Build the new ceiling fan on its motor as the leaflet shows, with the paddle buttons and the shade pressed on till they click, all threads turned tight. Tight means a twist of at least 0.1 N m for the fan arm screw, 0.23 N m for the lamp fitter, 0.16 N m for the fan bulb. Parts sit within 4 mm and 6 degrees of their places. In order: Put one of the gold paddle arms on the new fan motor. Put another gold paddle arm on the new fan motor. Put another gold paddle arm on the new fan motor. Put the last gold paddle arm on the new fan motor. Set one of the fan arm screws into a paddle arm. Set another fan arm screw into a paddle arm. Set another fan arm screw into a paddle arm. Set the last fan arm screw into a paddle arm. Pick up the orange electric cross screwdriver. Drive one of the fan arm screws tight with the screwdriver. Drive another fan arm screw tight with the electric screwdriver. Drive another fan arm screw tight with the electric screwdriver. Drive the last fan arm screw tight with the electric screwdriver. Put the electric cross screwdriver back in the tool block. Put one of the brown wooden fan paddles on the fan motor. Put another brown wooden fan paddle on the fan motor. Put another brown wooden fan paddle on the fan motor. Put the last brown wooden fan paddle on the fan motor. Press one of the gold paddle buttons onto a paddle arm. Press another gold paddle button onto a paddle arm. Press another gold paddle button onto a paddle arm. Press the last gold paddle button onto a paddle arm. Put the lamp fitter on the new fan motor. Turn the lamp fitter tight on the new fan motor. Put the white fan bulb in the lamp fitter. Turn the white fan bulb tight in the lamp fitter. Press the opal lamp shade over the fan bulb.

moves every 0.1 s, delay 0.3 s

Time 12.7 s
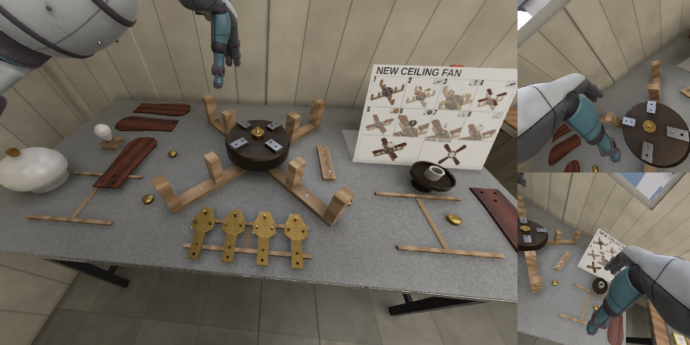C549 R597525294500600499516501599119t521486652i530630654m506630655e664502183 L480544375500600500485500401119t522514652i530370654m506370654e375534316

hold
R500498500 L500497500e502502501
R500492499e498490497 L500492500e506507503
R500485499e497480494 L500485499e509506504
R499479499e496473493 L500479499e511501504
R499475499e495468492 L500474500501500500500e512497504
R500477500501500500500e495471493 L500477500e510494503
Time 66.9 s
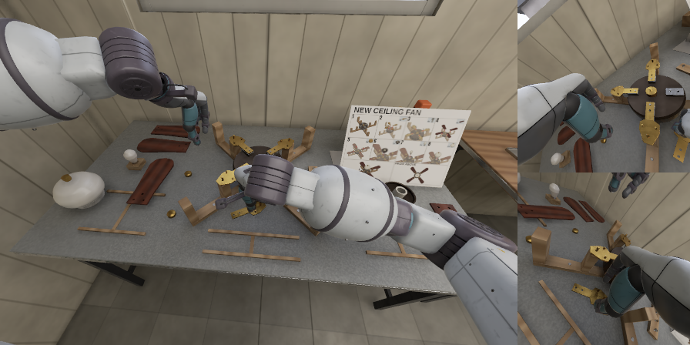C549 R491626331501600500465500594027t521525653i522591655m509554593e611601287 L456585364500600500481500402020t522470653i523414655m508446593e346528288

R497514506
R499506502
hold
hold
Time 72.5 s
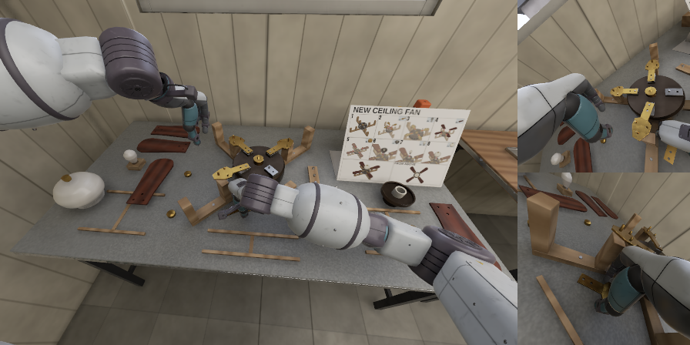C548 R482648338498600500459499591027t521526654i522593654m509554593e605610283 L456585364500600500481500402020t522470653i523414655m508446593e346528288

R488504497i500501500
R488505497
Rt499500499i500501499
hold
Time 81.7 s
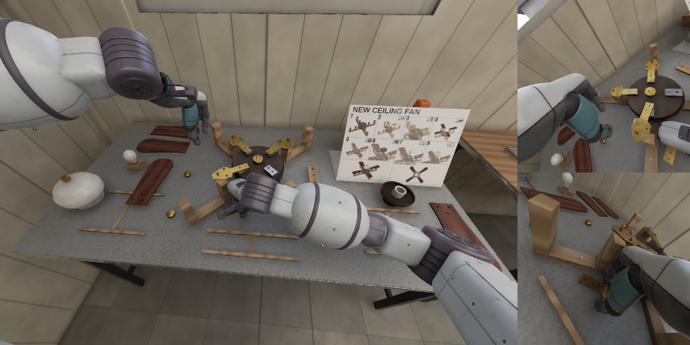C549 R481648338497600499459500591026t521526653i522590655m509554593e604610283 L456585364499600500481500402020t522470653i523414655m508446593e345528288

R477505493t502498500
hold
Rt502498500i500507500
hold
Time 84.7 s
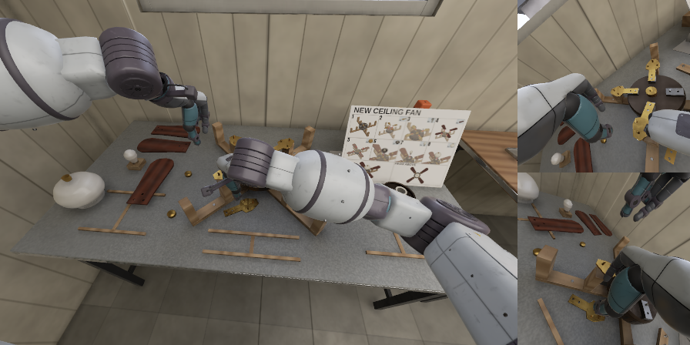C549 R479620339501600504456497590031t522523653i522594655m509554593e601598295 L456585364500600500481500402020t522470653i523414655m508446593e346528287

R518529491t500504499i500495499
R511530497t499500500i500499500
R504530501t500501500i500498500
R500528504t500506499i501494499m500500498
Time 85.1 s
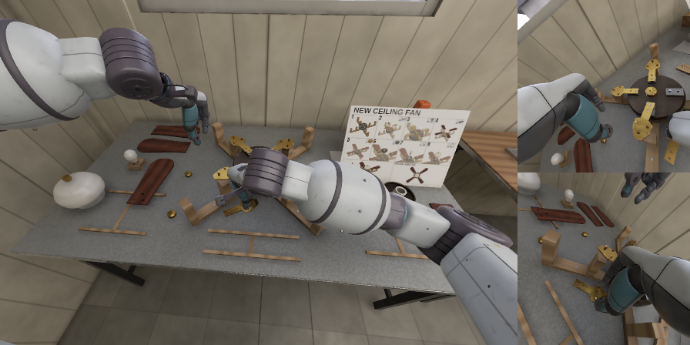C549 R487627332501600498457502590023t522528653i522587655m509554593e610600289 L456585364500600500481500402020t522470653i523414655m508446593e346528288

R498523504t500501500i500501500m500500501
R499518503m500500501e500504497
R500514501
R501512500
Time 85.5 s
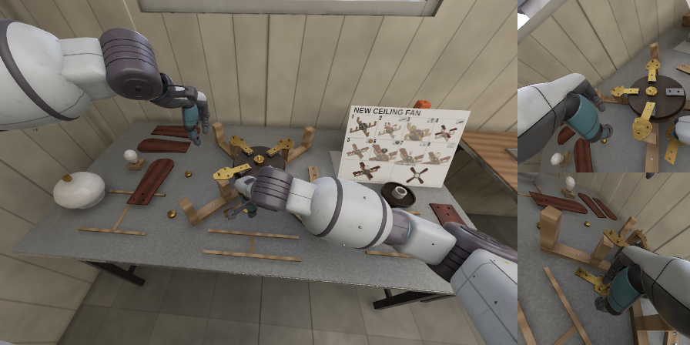C549 R490639332501600498457502590018t522531653i523584654m509554592e613605282 L456585364500600500481500402020t522470653i523414655m508446593e346528288

R500510500t500499500
hold
R501501498
R506501494
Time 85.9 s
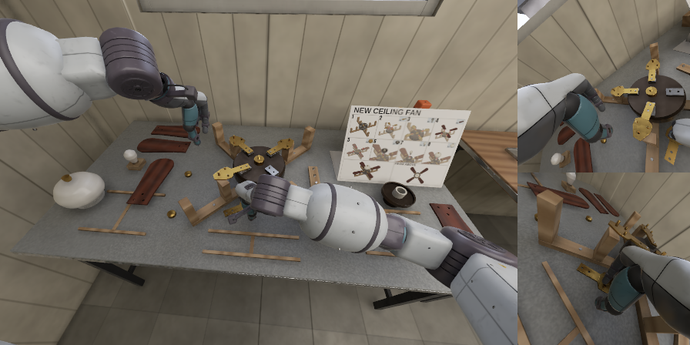C549 R490646333501600498457502590019t521531653i523586655m509554593e613607280 L456585364500600500481500402020t522470653i523414655m508446593e346528288

R511501491
R513501490i500499500
R513501490
R513500490
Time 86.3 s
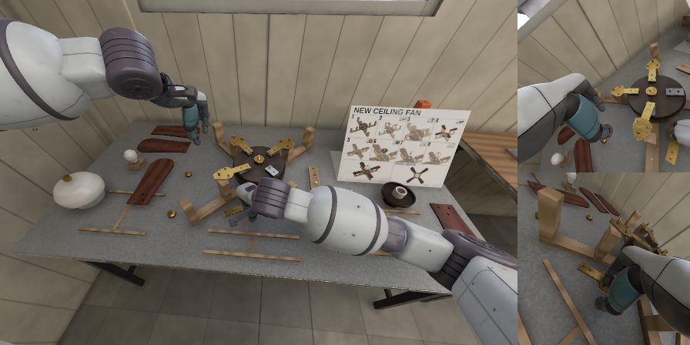C549 R491647332501600498457502590020t521530653i522587655m509554593e614607279 L456585364500600500481500402020t522470653i523414655m508446593e346528288

R511498492500500499500i500499500
R506491495
R498487501e499493508
R488489507e489495515 L500500500
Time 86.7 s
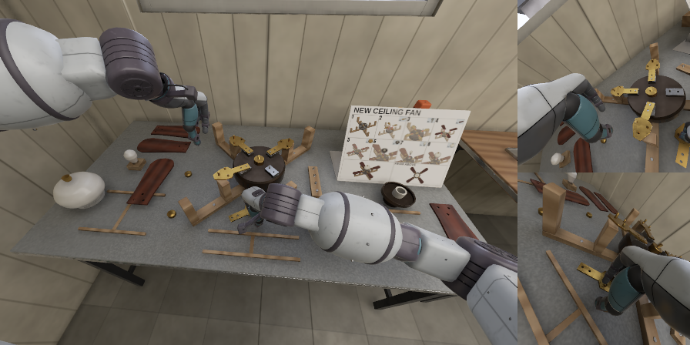C549 R496647328500600498457502590020t521530653i523587655m509554593e619607274 L456585364500600500481500402020t522470653i523414655m508446593e346528288

R481494511499501500500e481500517
R480497512e479503516
R485499510500501500500e484503512
R492500505
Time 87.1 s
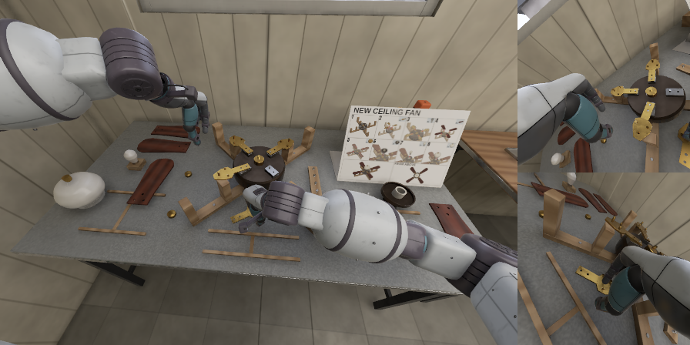C549 R496643328501600499457502590020t521530653i523586655m509554593e618605277 L456585364500600500481500402020t522470653i523414655m508446593e346528288

hold
hold
hold
hold
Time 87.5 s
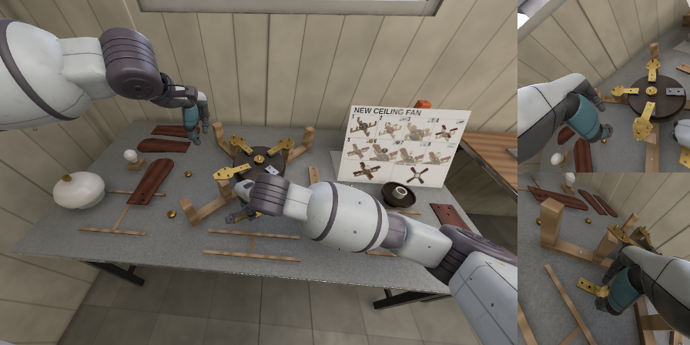C549 R490642331501600498458503591020t521530653i523586655m509554593e612606282 L456585364500600500481500402020t522470653i523414655m508446593e347528288

hold
hold
R499505502501499501500
R497510504502497501500
R498513503
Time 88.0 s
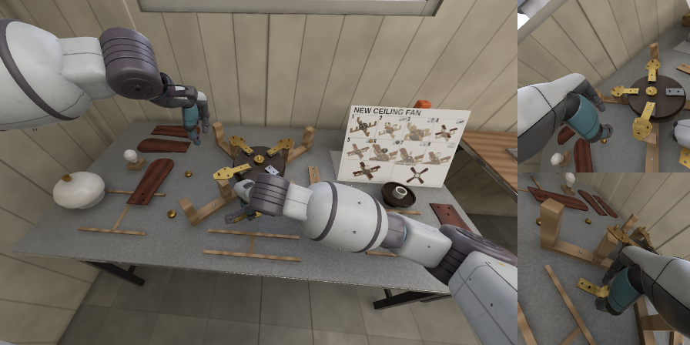C549 R489642332501600498458502591020t521530653i523586655m509554593e612606282 L456585364500600500481500402020t522470653i523414655m508446593e346528288

R499513501
R500511500
R500508500
hold
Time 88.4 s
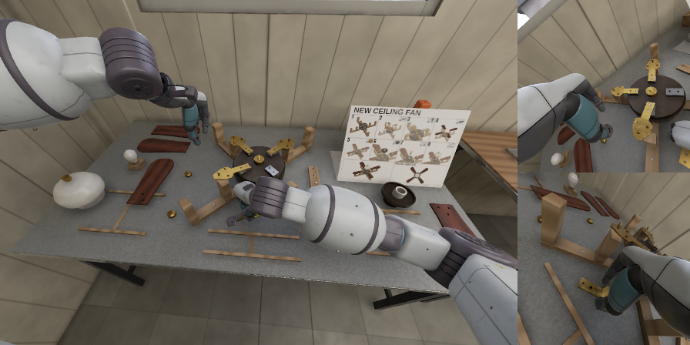C549 R489646333500600500455500590020t521530653i523586655m509554593e612607280 L456585364500600500481500402020t522470653i523414655m508446593e346528288

hold
hold
Rt500501500i500499500
Rt500504500i500496500
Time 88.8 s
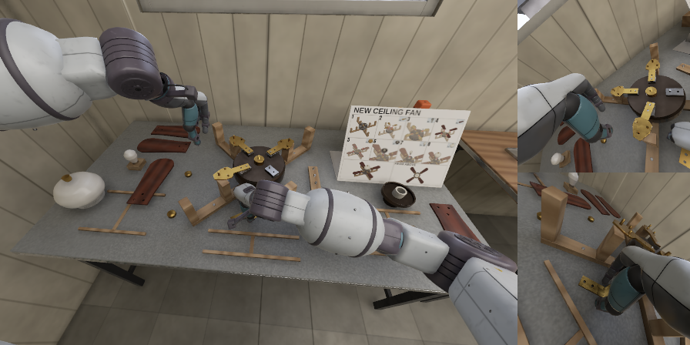C549 R489648333500600500456500590020t521530653i523586655m509554593e612609279 L456585364500600500481500402020t522470653i523414655m508446593e346528288

hold
Rt500504500i501495500
Rt500504500i501494500
Ri501494500
Rt500503500i501493499
Rt500503500i501492499
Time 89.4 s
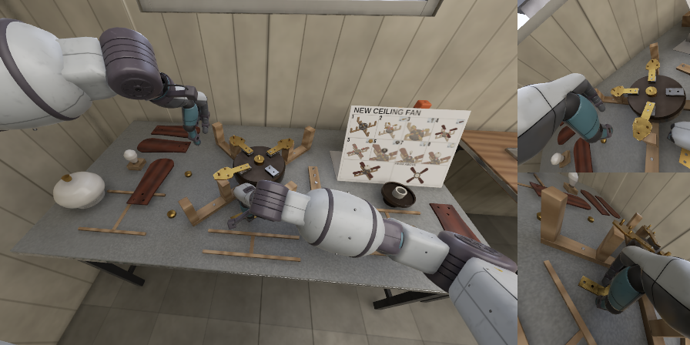C549 R488648333500600500456500590015t521534653i523584655m509554593e612609279 L456585364500600500481500402020t522470653i523414655m508446593e346528288

Rt500503500
Rt500504500
Rt500504500i499500500
Rt500503499i501496499
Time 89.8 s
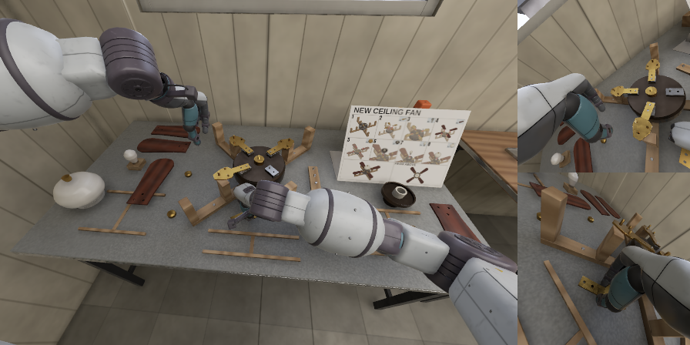C549 R488648333500600500456499590008t522538653i524578655m509554593e612609279 L456585364500600500481500402020t522470653i523414655m508446593e346528288

Rt500504498i501493498m500500498
R500500499t500505498i501492498m500500497
R500497499t500504499m500500496
R500494499t500504500
R500491500t500503500i500497500m500500498
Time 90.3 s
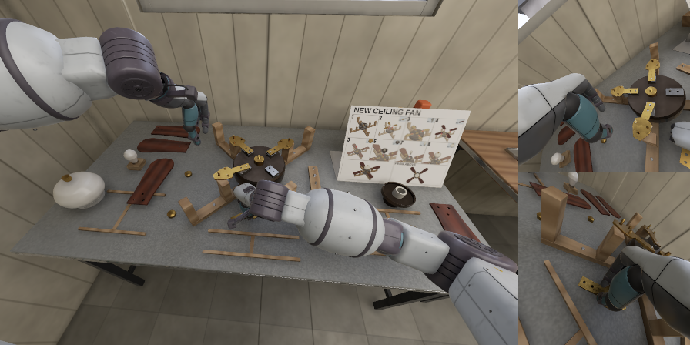C549 R489648333500600500456500590003t522541652i524575654m509555592e612609279 L456585364500600500481500402020t522470653i523414655m508446593e346528288

R500488500t500503499i500497499m500500498e501493505
R500488500t499496502i499505502m500500504e501492506
R500492500t499499502i499503502
R500498500t500501502i500501502
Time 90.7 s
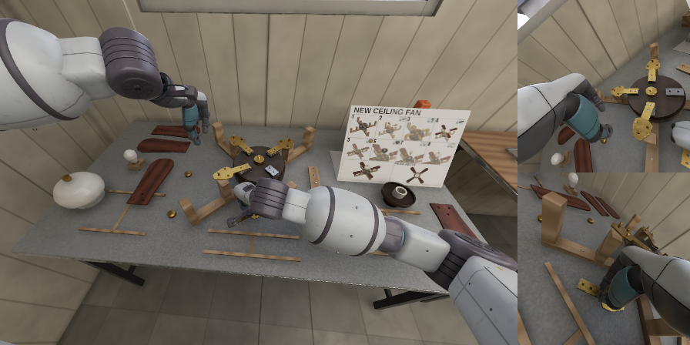C549 R489645333500600500455500590000t522546652i525569653m509555588e612608280 L456585364500600500481500402020t522470653i523414655m508446593e346528288

Rt500505500i500495500
Rt500506500i501494500
Rt500504500i500497500
Rt499490503i498514503
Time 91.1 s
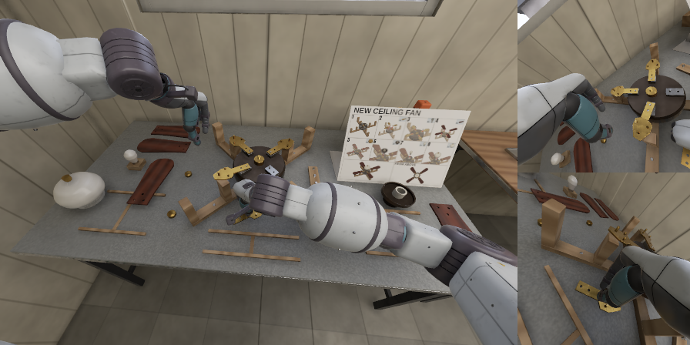C549 R489643333500600500456500590000t521546654i524571655m509554592e612606281 L456585364500600500481500402020t522470653i523414655m508446593e346528288

Rt500473503i498533503
Rt501453501i498547500
Rt502458498i499541496
Rt501468496
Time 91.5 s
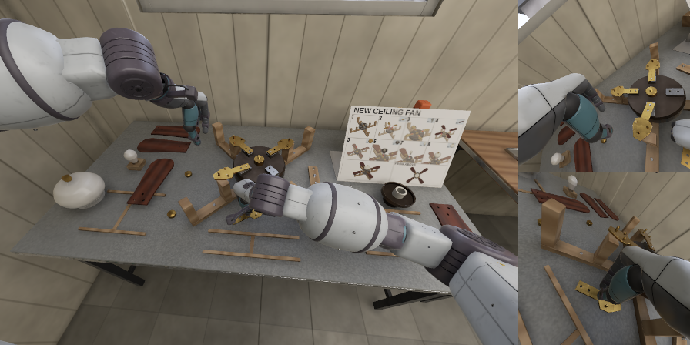C549 R489643333500600500456500590002t521543656i523577658m509555592e612606281 L456585364500600500481500402020t522470653i523414655m508446593e346528288

Rt500480495i500515496
hold
hold
hold
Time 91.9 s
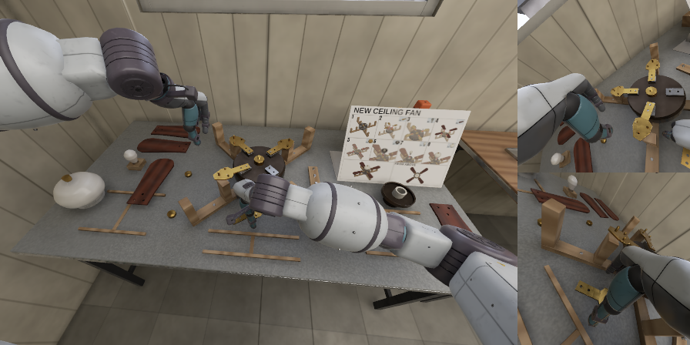C549 R489643333500600500456500590074t522494654i522623655m509555592e612606281 L456585364500600500481500402020t522470653i523414655m508446593e346528288

Rt500507502i500498501
Rt500511502i500495502
Rt500513501i500492501
Rt499512500i499490501
Rt499510500i499491500
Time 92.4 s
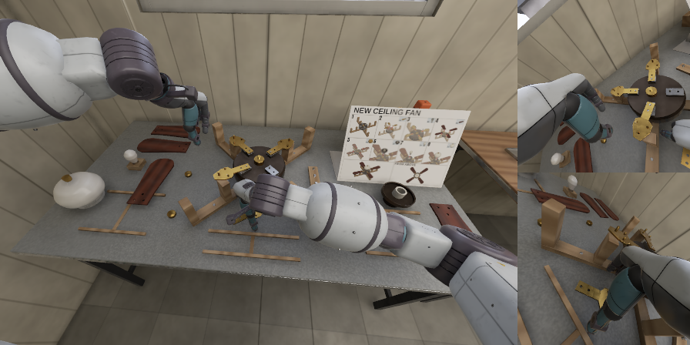C549 R489643333500600500456500590083t522488652i522629653m509555592e612606281 L456585364500600500481500402020t522470653i523414655m508446593e346528288

Rt500510500i500496498
Rt500509498i500498498
Rt501510492i500497499
Rt502511484i500493500
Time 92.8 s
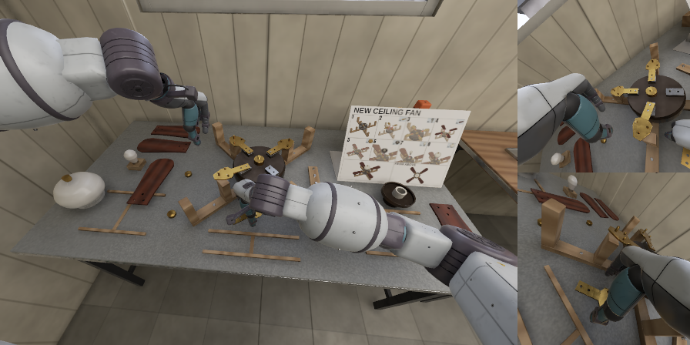C549 R489643333500600500456500590060t521504653i521614657m509555592e612606281 L456585364500600500481500402020t522470653i523414655m508446593e346528288

Rt502509483i500490496
Rt501506488i501489490
Rt500506495i502491485
Ri503492485
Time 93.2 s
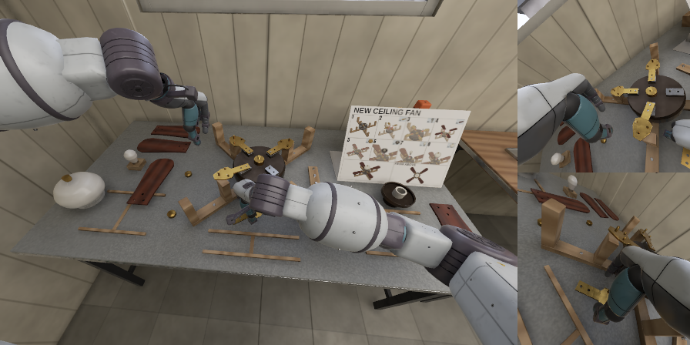C549 R489643333500600500456500590042t523519645i521609655m509555592e612606281 L456585364500600500481500402020t522470653i523414655m508446593e346528288

Rt501501500i502494493
Rt501504499i500498503m500500499
Rt500496501i500501499m500500501
Rt500499500i501498497
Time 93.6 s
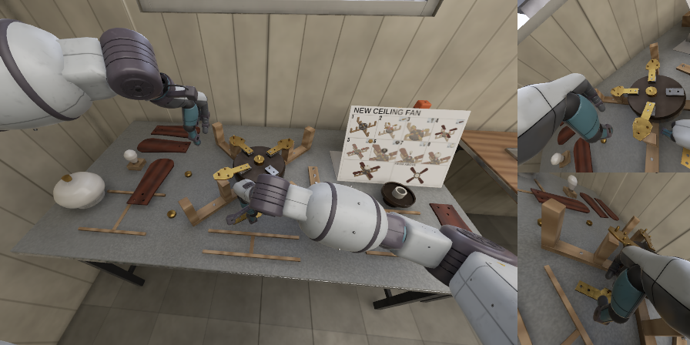C549 R489643333500600500456500590027t524527634i524594639m509555592e612606281 L456585364500600500481500402020t522470653i523414655m508446593e346528288

Rt500499500i501499496
Ri500501500
Rt500508498i500494498m500500497
Rt500501500i500498500m499500500
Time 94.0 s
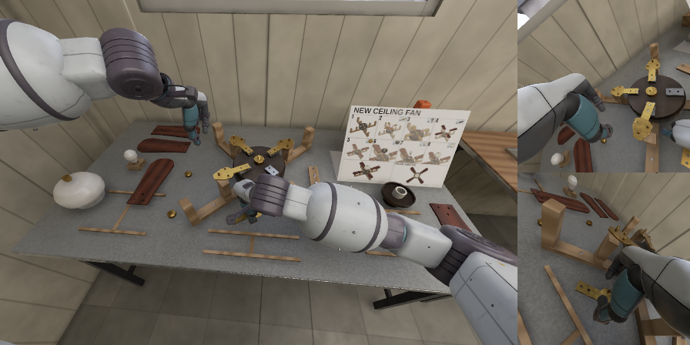C549 R489643333500600500456500590026t524526634i525591636m509554593e612606281 L456585364500600500481500402020t522470653i523414655m508446593e346528288

Rt500502500i500496499m500500499
Rt500497501i500501501m500500501
Ri500501500
hold
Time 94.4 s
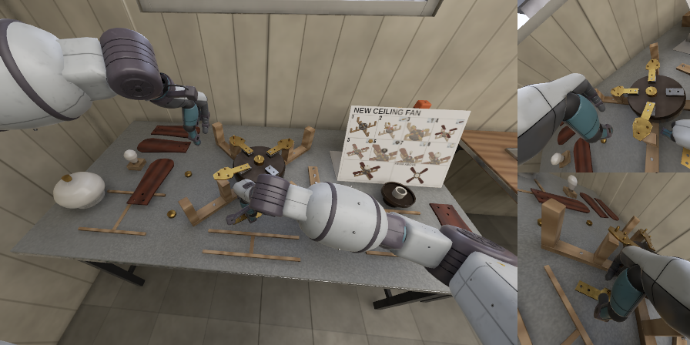C549 R489643333500600500456500590020t524530633i525587635m508554592e612606281 L456585364500600500481500402020t522470653i523414655m508446593e346528288

hold
R500501500
R500501500501499500500
hold
R501501499
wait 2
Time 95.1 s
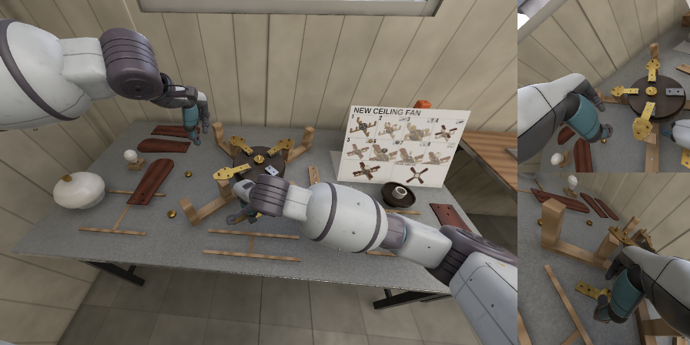C549 R489643333500600500455500589023t524528634i525588635m509554593e612606281 L456585364500600500481500402020t522470653i523414655m508446593e346528288

R500501500500499501500
hold
R501501500501500500500
R500501500501500500500
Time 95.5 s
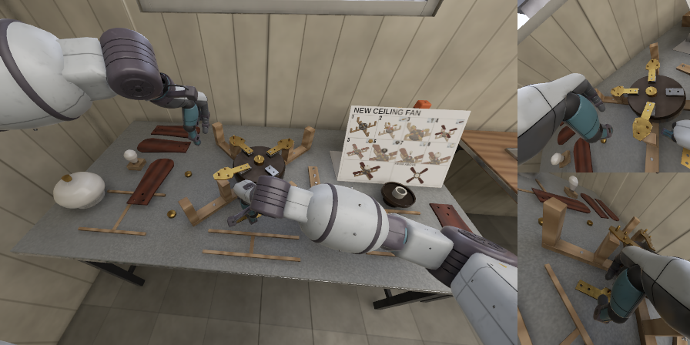C549 R489643333500600501455499589023t524528634i525588635m509554593e613606281 L456585364500600500481500402020t522470653i523414655m508446593e346528288

R500502500501499500500
hold
R501501499500499501500
R501501499500499501500
